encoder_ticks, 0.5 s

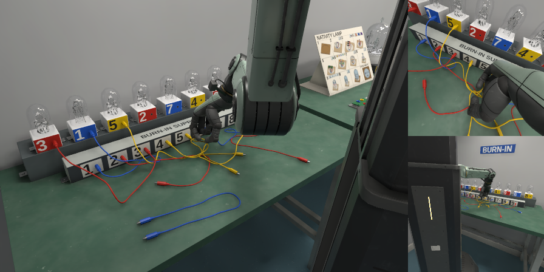R joints 68 0 90 27 -83 -34, 315 -293 66, -7 42 -91, 85 -45 -27, 13, tips 22 34 129, 23 79 131, 8 53 90, -13 48 79. Torso joints 836. Base. Camera 9 427 554, 34 -79 -51, -92 -39 0
2827,2043,3070,2351,1101,1664,13,22,34,129,23,79,131,8,53,90,-13,48,79,836,0,0,2048

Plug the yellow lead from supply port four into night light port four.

2864,2149,2905,2382,927,1188,13,22,34,129,23,79,131,8,53,89,-13,48,80,836,0,0,2048
